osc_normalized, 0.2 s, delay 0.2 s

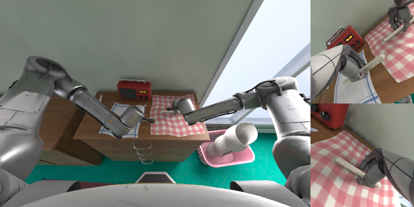R 589 -147 881, -1 3 -100, 100 -4 -1, 34, tips 14 26 134, 25 76 136, 6 75 135, -11 76 131. L 483 87 950, 0 7 -100, -100 3 0, 15, tips 16 -34 134, 25 -65 136, 6 -66 135, -11 -64 131. Base. Head 0 50. Camera 138 -5 1528, 63 0 -78, 0 -100 0

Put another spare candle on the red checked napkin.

[-0.003, -0.004, 0.073, 0.000, 0.000, 0.000, 0.35, 0.000, 0.000, 0.000, 0.000, 0.000, 0.000, 0.000, 0.000, 0.000, 0.000, 0.000, 0.000, 0.002, -0.010, -0.003, 0.000, 0.000, 0.000, 0.99, 0.000, 0.000, 0.000, 0.000, 0.000, 0.000, 0.000, 0.000, 0.000, 0.000, 0.000, 0.000, 0.000, 0.000, 0.000, 0.000, 0.000]
